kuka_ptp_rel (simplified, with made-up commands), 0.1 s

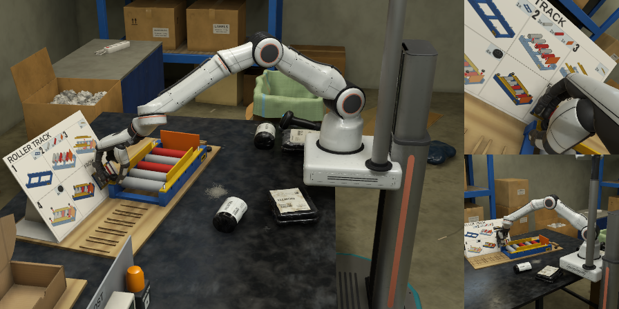R joints -24 50 71 -62 39 67, 831 256 98, 10 -3 -99, 96 -25 11, 36, tips 22 39 177, 33 95 178, 9 96 178, -14 57 94, -31 55 84. Torso joints 521. Base. Camera 206 1901 977, 12 -90 -42, -99 -13 0

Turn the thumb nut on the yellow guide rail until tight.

PTP_REL {A1 0.95, A2 -1.41, A3 2.62, A4 -0.95, A5 -1.58, A6 1.42}
GRIP(35.5)
SET_thumb({thumb_x -0.3, thumb_y -1.0, thumb_z 0.1})
